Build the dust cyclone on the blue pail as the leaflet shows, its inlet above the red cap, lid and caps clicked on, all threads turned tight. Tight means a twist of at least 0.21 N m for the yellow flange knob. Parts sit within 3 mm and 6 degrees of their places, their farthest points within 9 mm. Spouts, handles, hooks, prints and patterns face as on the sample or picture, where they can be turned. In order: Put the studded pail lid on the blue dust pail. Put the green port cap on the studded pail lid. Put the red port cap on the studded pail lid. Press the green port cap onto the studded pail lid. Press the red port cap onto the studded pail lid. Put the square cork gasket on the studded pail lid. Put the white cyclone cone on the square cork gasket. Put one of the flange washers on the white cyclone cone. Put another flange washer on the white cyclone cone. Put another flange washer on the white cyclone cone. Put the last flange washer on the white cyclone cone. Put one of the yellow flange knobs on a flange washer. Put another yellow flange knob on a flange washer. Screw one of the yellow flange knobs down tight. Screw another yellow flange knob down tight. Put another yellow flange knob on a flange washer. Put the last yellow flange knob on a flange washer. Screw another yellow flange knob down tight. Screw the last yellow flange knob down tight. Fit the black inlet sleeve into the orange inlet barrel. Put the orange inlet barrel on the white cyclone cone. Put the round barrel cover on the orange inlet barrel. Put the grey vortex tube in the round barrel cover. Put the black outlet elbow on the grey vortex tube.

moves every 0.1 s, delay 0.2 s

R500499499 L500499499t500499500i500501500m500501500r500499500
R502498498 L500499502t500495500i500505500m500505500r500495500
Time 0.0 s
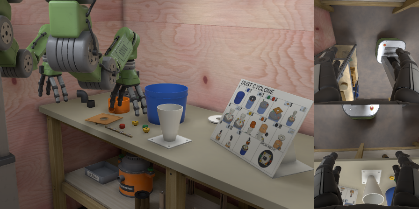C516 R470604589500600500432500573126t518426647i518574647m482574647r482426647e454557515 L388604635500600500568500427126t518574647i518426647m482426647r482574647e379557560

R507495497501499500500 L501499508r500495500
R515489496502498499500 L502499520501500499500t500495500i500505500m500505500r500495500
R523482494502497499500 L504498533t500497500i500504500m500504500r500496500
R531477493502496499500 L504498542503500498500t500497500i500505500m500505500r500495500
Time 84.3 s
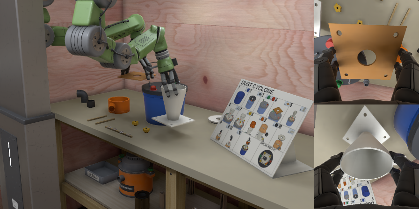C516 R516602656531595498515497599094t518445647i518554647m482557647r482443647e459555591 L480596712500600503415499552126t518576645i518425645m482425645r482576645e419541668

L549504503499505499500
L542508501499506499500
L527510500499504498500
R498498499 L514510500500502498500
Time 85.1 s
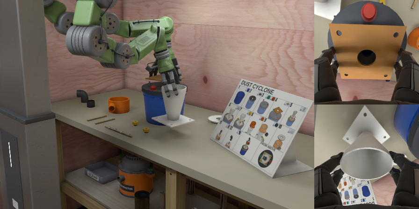C516 R516602655531595497516497599094t518445647i518554647m482557647r482443647e459555591 L509600713500600500420500560126t518576645i518425645m482425645r482576645e441531676

hold
hold
L498500499
hold
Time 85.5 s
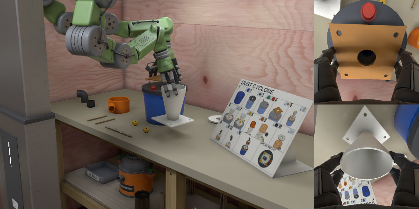C516 R516602655530595497516498599094t518445647i518554647m482557647r482443647e459555591 L509600714501600500420500560126t518576645i518425645m482425645r482576645e441531675

hold
hold
L498501499
L498503499
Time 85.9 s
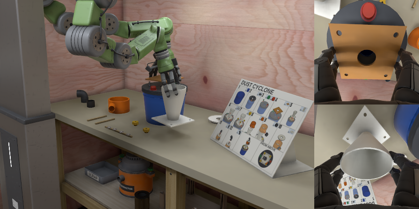C516 R516602655531595497516498599094t518445647i518554647m482557647r482443647e459555591 L509600714501600501420500560126t518576645i518425645m482425645r482576645e440531675

L498504499
L498504499500501501500
L498504499i500527507m500527507r500469508
L498503499500500500500
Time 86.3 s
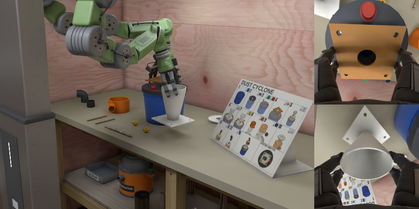C516 R516602655530595497516498599094t518445647i518554647m482557647r482443647e459555591 L508602714500600500420500560126t518576645i518425645m482425645r482576645e441532676

L499503499
L499505500
L499510499
L498513499i500529507r500470507
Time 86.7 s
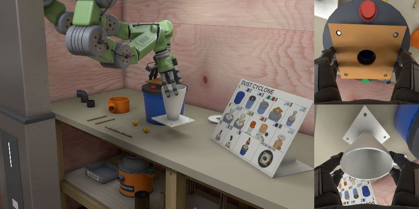C516 R516602655531595497516498599094t518445647i518554647m482557647r482443647e459555591 L508605714500600500420500560126t518576645i518424645m482424645r482575646e441532676

L498509499
hold
L498500499
hold
